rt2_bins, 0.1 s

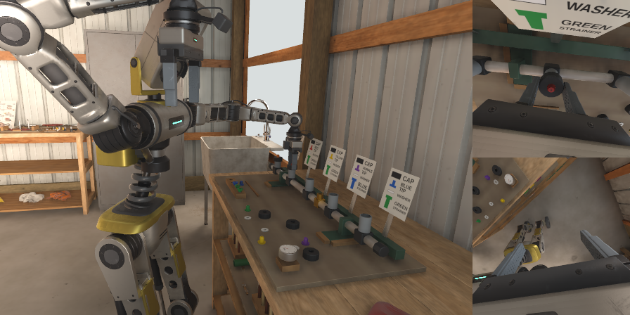R 255 -313 467, 0 0 -100, 0 -100 0, 110. L 457 498 138, 0 0 -100, 31 -95 0, 45. Base. Camera 482 -898 499, -19 95 -23, 98 21 2

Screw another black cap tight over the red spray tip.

0 128 128 128 128 128 128 0 128 128 128 128 128 90 172 128 128 128
